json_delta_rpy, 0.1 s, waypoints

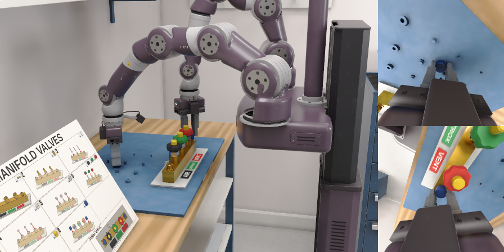R 342 -130 87, 0 0 -100, 78 62 0, 27. L 550 38 33, 0 0 -100, 39 -92 0, 27. Base. Camera -32 1356 590, 23 -93 -30, -97 -24 -2

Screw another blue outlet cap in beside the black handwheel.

{"right": {"position": {"x": -0.1, "y": 0.2, "z": -1.9}, "rotation": {"roll": 0.0, "pitch": 0.1, "yaw": 0.0}, "grip": 0.25}, "left": {"position": {"x": 0.0, "y": -0.1, "z": 1.5}, "rotation": {"roll": 0.2, "pitch": -0.1, "yaw": -0.5}, "grip": 0.25}, "base": {"forward": 0.6, "left": 0.7, "turn_left": 0.0}}
